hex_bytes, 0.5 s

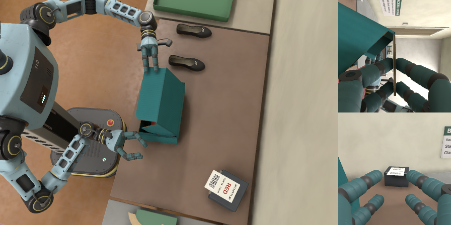R -149 999 215, 93 -6 -36, -36 1 -93, 29, tips 19 -23 131, 19 23 131, -19 23 131, -19 -23 131. L -108 917 502, 9 0 -100, 0 -100 0, 0, tips 19 7 130, 19 -7 131, -19 -6 131, -19 7 131. Base. Camera 1158, -4 94 34, 100 4 0

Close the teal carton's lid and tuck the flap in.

7C56425B69676DD7CFB64800800800800800800800800800800800800800800800800800800FFF800800800800800800800800800800800800800800800
